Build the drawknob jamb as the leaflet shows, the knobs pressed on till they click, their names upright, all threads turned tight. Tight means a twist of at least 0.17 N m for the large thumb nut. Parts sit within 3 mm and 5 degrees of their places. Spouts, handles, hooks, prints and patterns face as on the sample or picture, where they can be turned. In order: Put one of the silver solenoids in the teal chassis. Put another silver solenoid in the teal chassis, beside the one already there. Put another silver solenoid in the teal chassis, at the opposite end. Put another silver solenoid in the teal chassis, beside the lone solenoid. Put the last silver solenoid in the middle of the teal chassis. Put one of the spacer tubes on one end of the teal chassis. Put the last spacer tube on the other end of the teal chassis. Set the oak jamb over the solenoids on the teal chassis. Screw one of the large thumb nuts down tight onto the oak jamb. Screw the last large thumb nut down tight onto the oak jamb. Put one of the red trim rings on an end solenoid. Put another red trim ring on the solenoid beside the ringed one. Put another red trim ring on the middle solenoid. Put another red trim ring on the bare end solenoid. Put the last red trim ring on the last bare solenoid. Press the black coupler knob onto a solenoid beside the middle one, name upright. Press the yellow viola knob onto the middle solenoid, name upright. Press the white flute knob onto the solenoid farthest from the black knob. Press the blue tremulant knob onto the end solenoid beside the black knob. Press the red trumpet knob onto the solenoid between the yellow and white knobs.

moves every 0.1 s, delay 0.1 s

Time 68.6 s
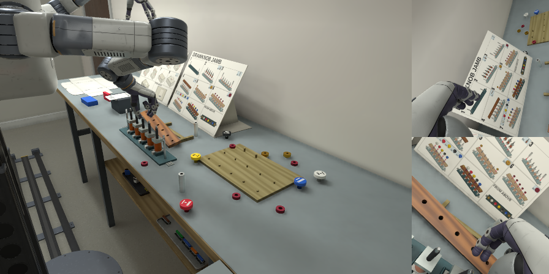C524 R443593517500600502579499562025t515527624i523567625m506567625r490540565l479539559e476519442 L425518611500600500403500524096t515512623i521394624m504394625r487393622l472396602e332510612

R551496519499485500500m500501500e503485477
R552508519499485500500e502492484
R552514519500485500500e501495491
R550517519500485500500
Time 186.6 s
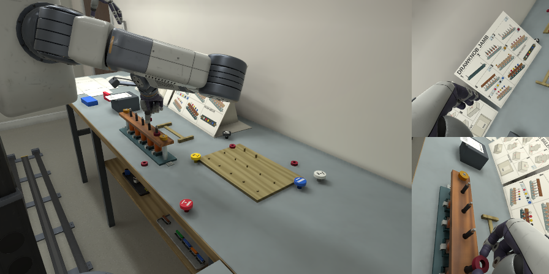C524 R447598504500600500491500600009t518530607i518562608m506545562r490542556l478542551e509539422 L391518596500600500401500487096t515512623i521394624m504394625r487393622l472396602e304510564

R500515500
R500517500
R500516499
R501512500
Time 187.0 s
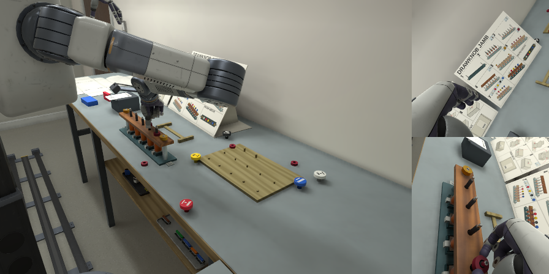C524 R447603504500600500491500600009t518530607i518562608m506545562r490542556l478542551e508542421 L391518596500600500401500487096t515512623i521394624m504394625r487393622l472396602e304510564

R500507500
hold
hold
hold
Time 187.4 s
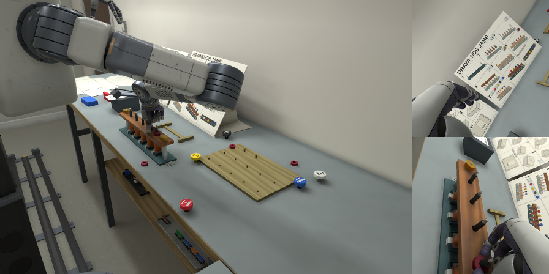C524 R447606504500600500491500600009t518530607i518562608m506545562r490542556l478542551e507544421 L391518596500600500401500487096t515512623i521394624m504394625r487393622l472396602e304510564

Rt499504498r500501499
R500500500500499500500t500502499i501497499
Rt500499500i500501500r500499500
Rt500497500i500503500r500499501
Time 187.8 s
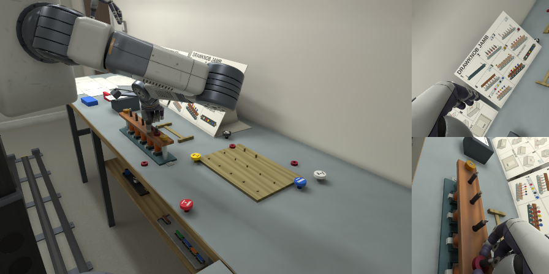C524 R447606504500600500490500600009t518530607i518563608m506545562r490543556l478542551e507544421 L391518596500600500401500487096t515512623i521394624m504394625r487393622l472396602e304510564

Rt500495501i499505500
Rt499492501i499508499m500500502r500500503l500499501
Rt499496500i499506500m500499509r500499503l501498505
Rm500499508r500499507l500499504
